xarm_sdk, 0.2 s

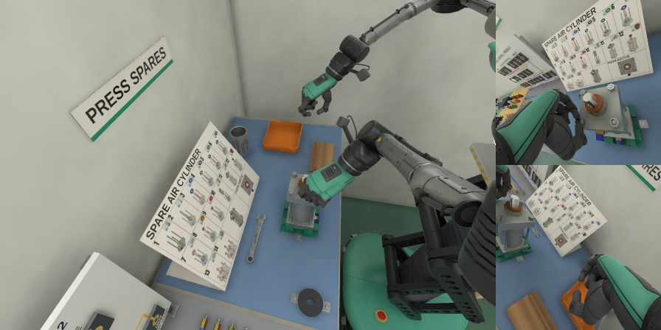R 480 -226 230, -1 1 -100, 90 43 0, 8, tips 17 30 106, 18 64 108, 6 44 74, -10 40 66, -21 39 60. L 443 77 186, 0 -1 -100, -87 -49 0, 2, tips 18 -34 105, 19 -58 108, 6 -44 64, -10 -41 58, -21 -40 52. Base. Camera 475 452 729, 25 -63 -74, -96 -26 -10
right.set_servo_cartesian([480.4, -226.1, 229.7, -179.9, -0.6, 115.3])
right.set_gripper_position(74)
right.move_thumb(17.1, 30.4, 106.3)
right.move_index(17.6, 63.6, 107.7)
right.move_middle(6.5, 43.8, 73.9)
right.move_ring(-9.7, 40.5, 66.2)
right.move_little(-21.5, 39.1, 59.5)
left.set_servo_cartesian([443.1, 76.6, 186.2, -179.9, -0.4, -60.8])
left.set_gripper_position(16)
left.move_thumb(18.0, -34.5, 105.4)
left.move_index(18.6, -58.2, 108.1)
left.move_middle(6.5, -44.4, 63.7)
left.move_ring(-9.5, -40.8, 57.5)
left.move_little(-21.3, -40.2, 52.0)
base.move(0.0, 0.0, 0.0)

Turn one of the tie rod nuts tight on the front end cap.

right.set_servo_cartesian([480.7, -226.6, 229.5, -179.9, -0.6, 115.3])
right.set_gripper_position(71)
right.move_thumb(17.3, 30.5, 106.3)
right.move_index(17.5, 63.5, 107.5)
right.move_middle(6.4, 43.1, 73.4)
right.move_ring(-9.7, 40.4, 65.9)
right.move_little(-21.1, 39.2, 59.0)
left.set_servo_cartesian([445.0, 75.1, 186.9, -179.9, -0.4, -83.3])
left.set_gripper_position(0)
left.move_thumb(18.2, -41.5, 102.5)
left.move_index(20.2, -49.4, 103.0)
left.move_middle(6.5, -45.1, 62.9)
left.move_ring(-10.4, -41.5, 56.9)
left.move_little(-21.2, -40.9, 51.4)
base.move(0.0, -0.2, 0.0)
